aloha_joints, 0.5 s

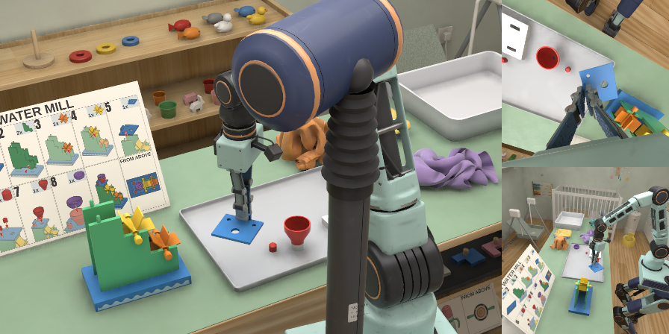R joints -7 17 14 112 -6 51 -27, 441 137 133, 1 0 -100, -77 64 -1, 5. Torso joints 274. Base. Camera -823 464 1070, 81 -22 -54, -29 -96 -3
[-0.115, 0.295, 0.244, 1.954, -0.097, 0.894, -0.469, 0.03, 0.274, 0.000, 0.000, 0.000]

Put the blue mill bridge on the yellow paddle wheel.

[-0.128, 0.289, 0.331, 1.863, -0.117, 0.999, -0.739, 0.00, 0.274, 0.000, 0.000, 0.000]
